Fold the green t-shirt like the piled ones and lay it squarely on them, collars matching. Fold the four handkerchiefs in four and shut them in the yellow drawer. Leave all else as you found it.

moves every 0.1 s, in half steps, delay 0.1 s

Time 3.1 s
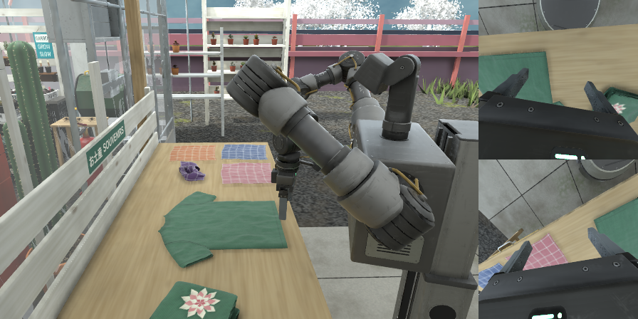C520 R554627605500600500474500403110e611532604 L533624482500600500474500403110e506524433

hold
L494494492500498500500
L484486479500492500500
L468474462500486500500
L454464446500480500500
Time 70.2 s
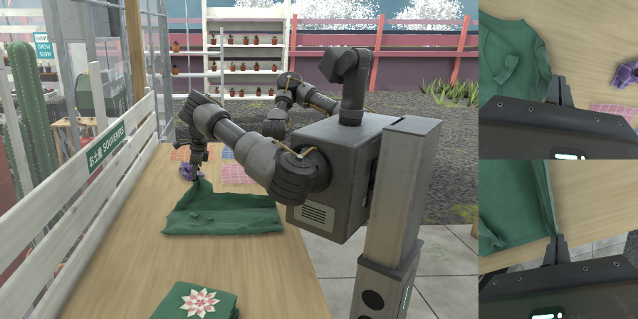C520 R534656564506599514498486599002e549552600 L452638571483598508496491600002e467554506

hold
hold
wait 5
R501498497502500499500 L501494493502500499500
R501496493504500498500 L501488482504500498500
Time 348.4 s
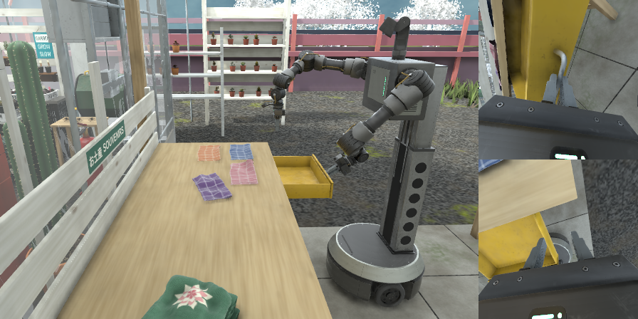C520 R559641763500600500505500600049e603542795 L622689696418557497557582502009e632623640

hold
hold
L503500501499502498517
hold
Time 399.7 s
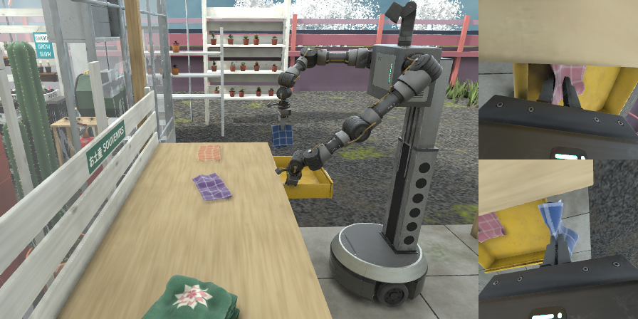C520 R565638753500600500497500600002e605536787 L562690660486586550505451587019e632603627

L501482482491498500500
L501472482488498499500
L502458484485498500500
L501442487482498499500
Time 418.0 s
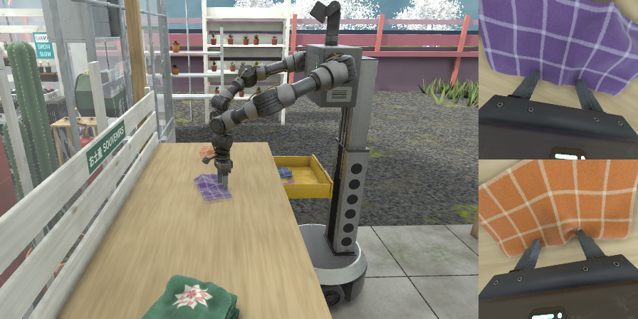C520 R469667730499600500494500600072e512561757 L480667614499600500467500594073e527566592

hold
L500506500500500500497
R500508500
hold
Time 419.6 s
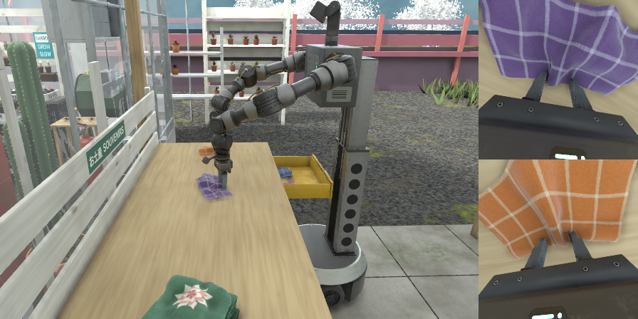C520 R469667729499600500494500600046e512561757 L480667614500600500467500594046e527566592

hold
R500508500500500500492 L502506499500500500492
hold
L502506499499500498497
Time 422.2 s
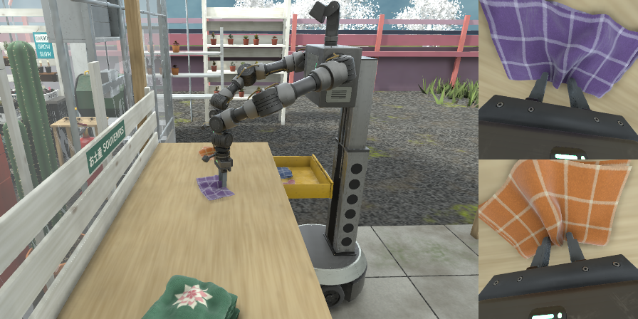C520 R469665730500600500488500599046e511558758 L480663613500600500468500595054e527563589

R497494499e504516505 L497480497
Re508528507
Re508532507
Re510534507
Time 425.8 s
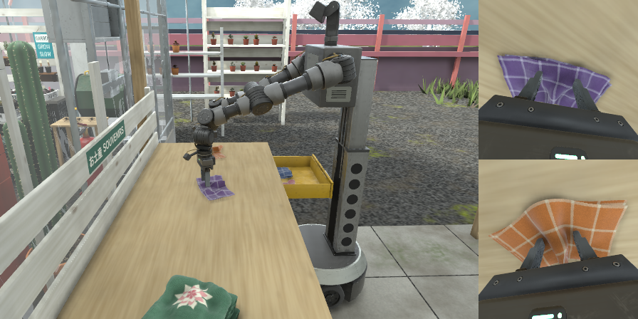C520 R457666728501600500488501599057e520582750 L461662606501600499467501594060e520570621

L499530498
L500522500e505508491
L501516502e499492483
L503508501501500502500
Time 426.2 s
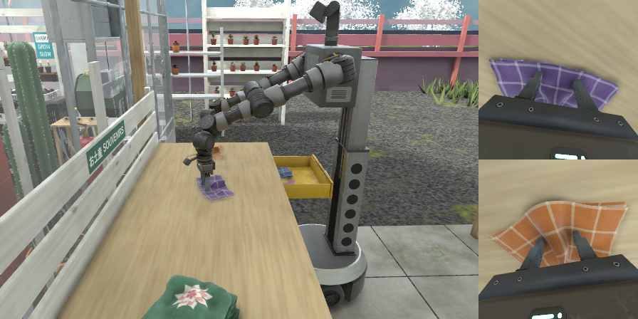C520 R457666728501600500488500599057e520582750 L461667606501600499467501594060e521571619

hold
L499500498
hold
R500500500
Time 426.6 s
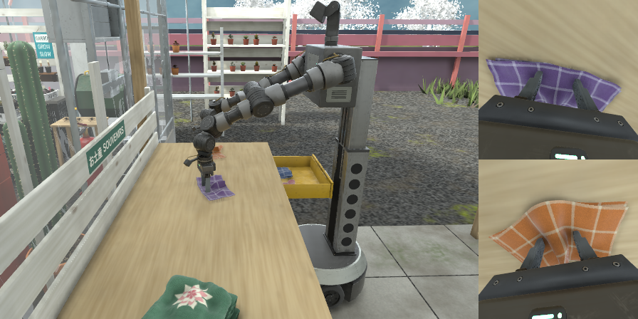C520 R457666728501600500488500599057e520582750 L461667606500600499467501595060e521570618

hold
hold
L502502499
hold
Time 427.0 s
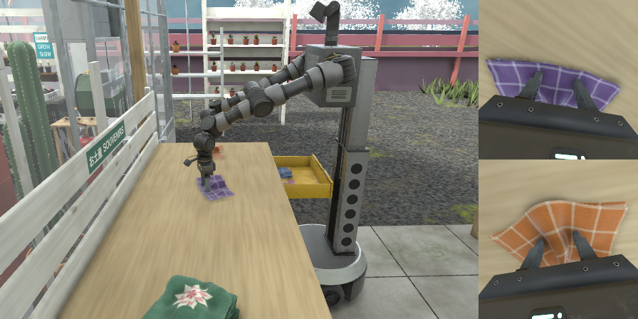C520 R457666727501600500488500599057e520582750 L461667606500600499467500595060e521570618

L503504501
L503504501500500500492
hold
hold
hold
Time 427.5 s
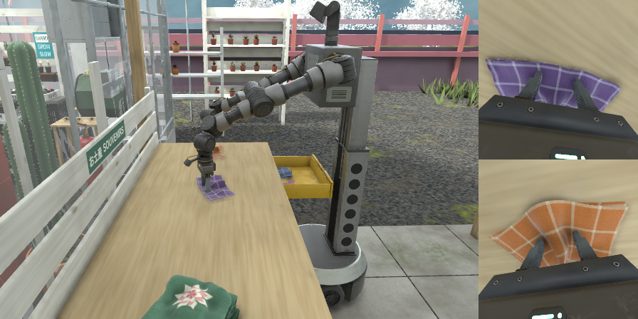C520 R457666727501600500488500599057e520582750 L461667606500600499467500595052e521570618

L500504500499500498492
L501504502
L503504501500500500497
L503504501502500499490
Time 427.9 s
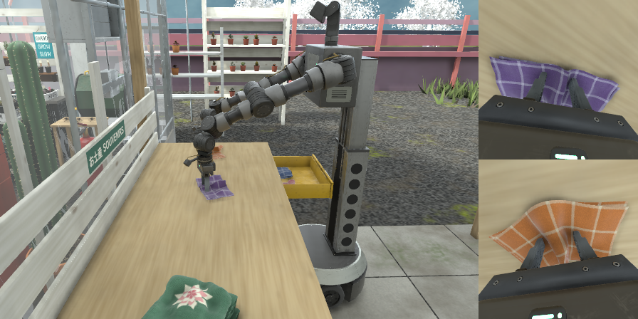C520 R457666728501600500488500599057e520582750 L461667606500600499467501595042e521571618

hold
L502504499500500500510
hold
hold
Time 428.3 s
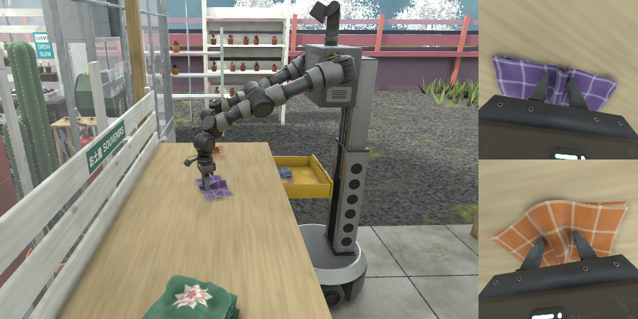C520 R457666728501600500488500599057e520582750 L461667606500600500467500594035e521570618

hold
hold
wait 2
L500498500499500498500
L500490500499500498514
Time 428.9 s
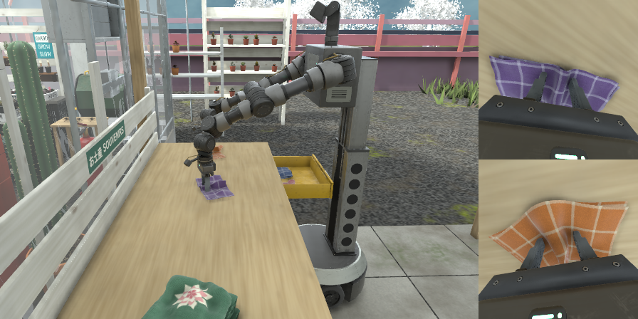C520 R457666728501600500488500599057e520582750 L461667606500600500467500594045e521570618

L500486500
L503484501500500500520
L514488502e495474474
L523488507e498472461
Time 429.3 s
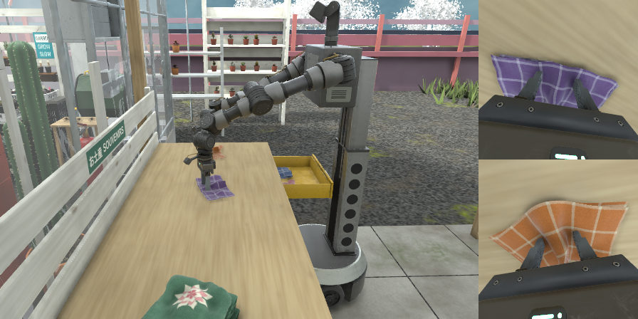C520 R457666727501600500488500599057e520582750 L462665607500600499467501594065e520566615

L528492509e502476451
L529500511
L526508510
L519510509
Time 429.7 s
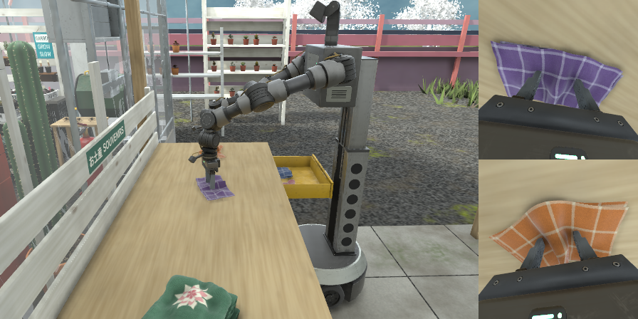C520 R457666727501600500488500599057e520581749 L468664608500600499467501595065e521562606

L511510506500500500497
L505510502
hold
hold
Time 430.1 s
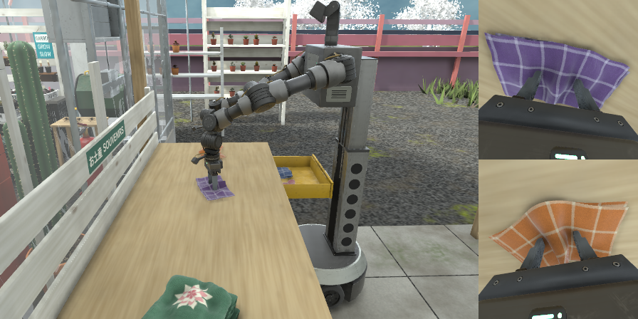C520 R457666727501600500488500599057e520581749 L469666609500600499467501594062e521563605

hold
L501500502
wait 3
L503500501502500499493
L504500500500500500486
L504500500500500500500
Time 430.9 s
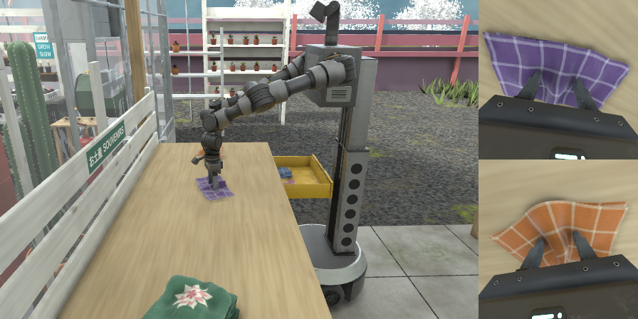C520 R457666727501600500488500599057e520581750 L470666609501600500467501595057e521563604

L504500500
L503502501
hold
hold
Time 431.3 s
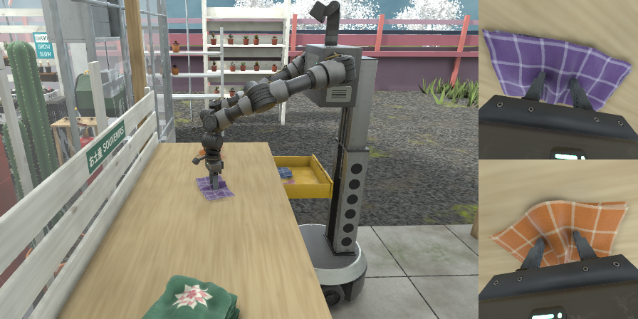C520 R457666727501600500488500599057e520581749 L470667610501600500467501595048e521563604

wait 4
L500502500
L500504500
L500506500
L500504500
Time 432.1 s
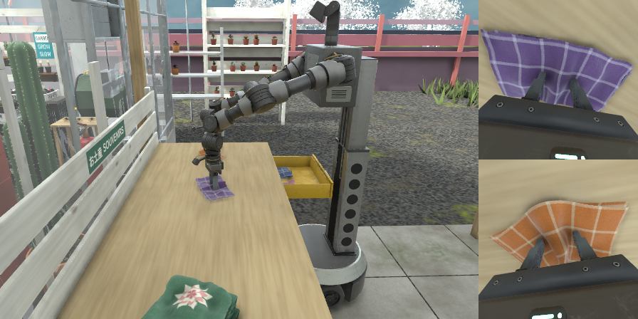C520 R457666727501600500488500599057e520581749 L470667610501600500467501595048e521564604

L503504501
L500504500500500500494
L500504500
hold
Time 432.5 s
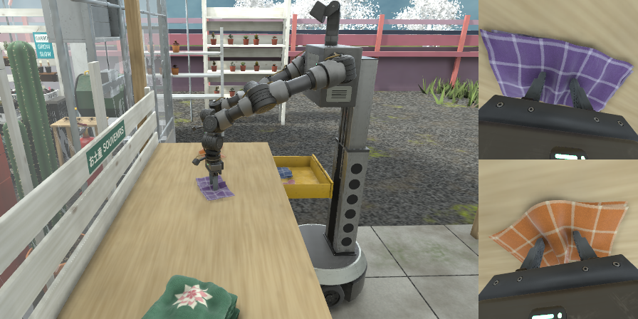C520 R457666727501600500488500599057e520581749 L470667610500600500467500595042e522564604

L502506499500500500497
L502504499
hold
L502504499499500498495
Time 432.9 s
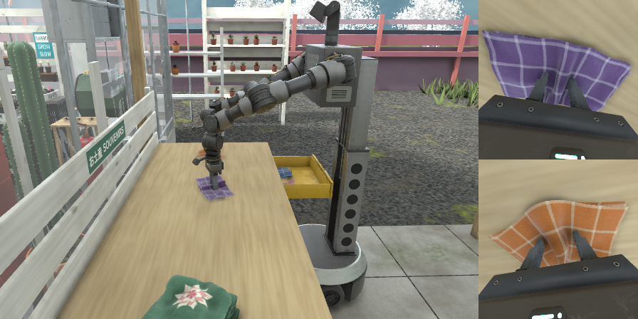C520 R457666728501600500488500599057e520581749 L470667610500600500467500595039e522564604

hold
hold
hold
L502506499500500500493
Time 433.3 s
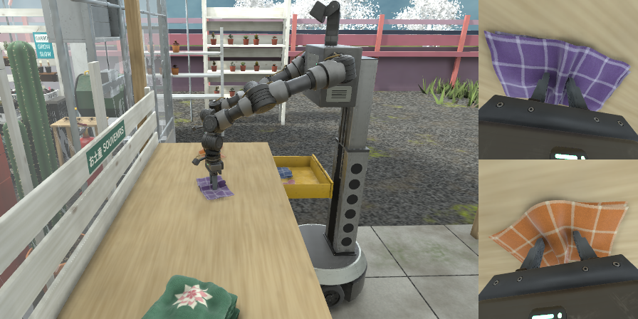C520 R457666728501600500488500599057e520581749 L470667610501600500467501595034e521564604

hold
L502504499
hold
L502504499500500500493
hold
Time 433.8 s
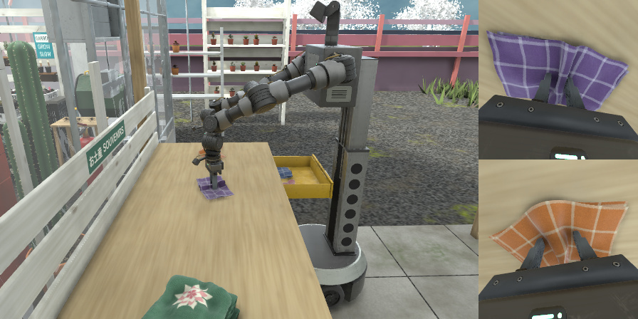C520 R457666728501600500488500599057e520581749 L470667610500600500467500595022e522564604

L502506499500500500497
hold
L500504500499500498495
hold
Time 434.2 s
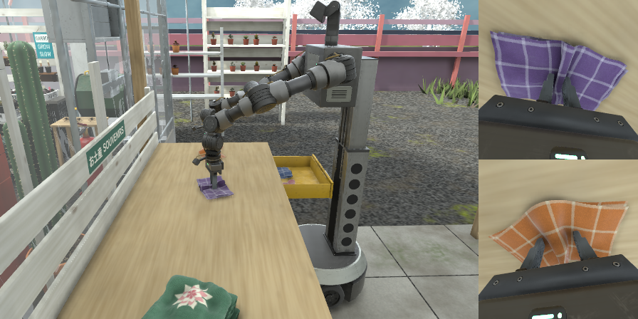C520 R457666728501600500488500599057e520581749 L470667609500600500467500595015e522564604

hold
hold
L500506500500500500493
L501504502500500500493
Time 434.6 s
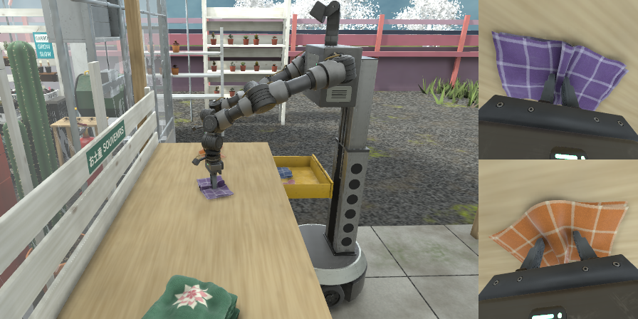C520 R457666727501600500488500599057e520581749 L470667609501600499467501594013e521564605

L503504501500500500494
L500506500500500500494
L500504500500500500494
hold
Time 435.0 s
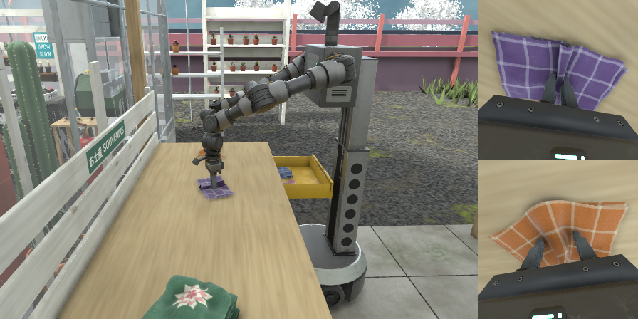C520 R457666728501600500488500599057e520581749 L470667610501600499467501594012e521564605

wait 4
L502506499
hold
hold
hold
R499500498500500500489
hold
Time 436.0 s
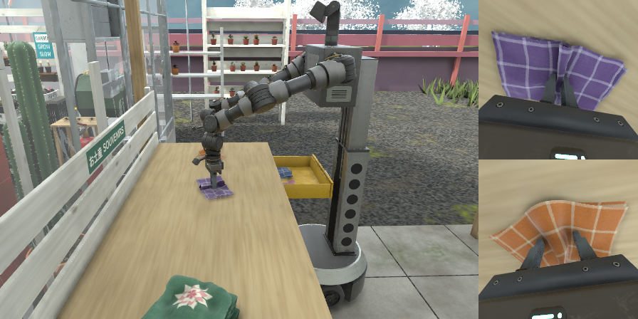C520 R457666728501600500488500599052e520581749 L470667610500600499467501595012e521564604

hold
hold
R500500500500500500488 L502504499
hold
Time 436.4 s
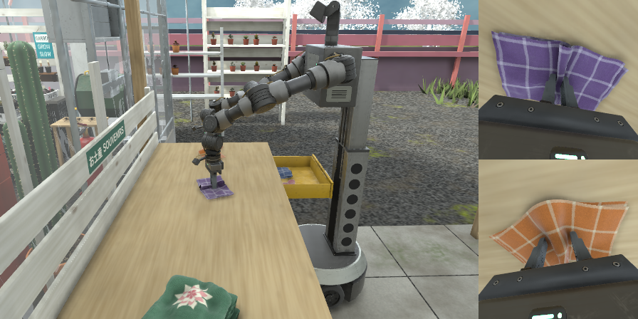C520 R457666727500600500488501599033e520581749 L470667610500600499467501595012e521564604

R500500500500500500490 L500502500
hold
R500500500500500500490 L502500499
L502500499
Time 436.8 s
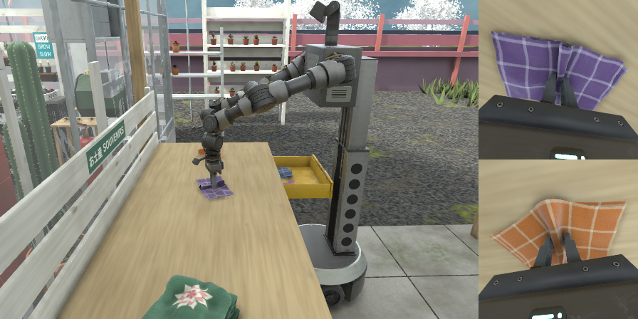C520 R457666727501600500488501599013e520582750 L470667610500600499467501595011e521564604

hold
R500500500500502500497
hold
R500500500500500500500
